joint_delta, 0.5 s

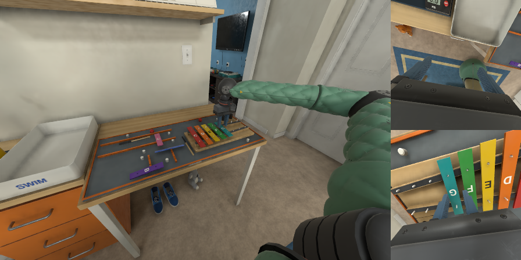R joints 106 73 -103 116 -85 90 43, 656 -432 837, 0 1 -100, 0 100 1, 33. L joints 154 72 -131 113 114 -103 37, 590 484 1071, 0 0 -100, 0 -100 0, 110. Torso joints 448. Base. Head -24 34. Camera 139 -36 1226, 76 -33 -56, -40 -92 0

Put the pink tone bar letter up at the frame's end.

R507373498483547495604503 B500500500
